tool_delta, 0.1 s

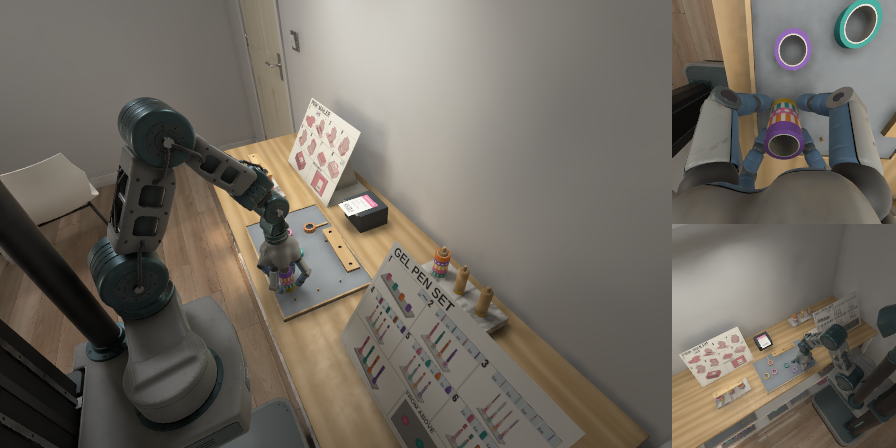R -177 715 632, 0 100 1, 96 0 -27, 53, tips 0 -36 157, 36 0 157, 0 36 157, -35 0 157. Base. Camera 757, -3 64 77, 100 5 0

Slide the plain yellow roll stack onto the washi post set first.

R500500501500500500501t500499500i501500500m500501500r499500500 B500500500
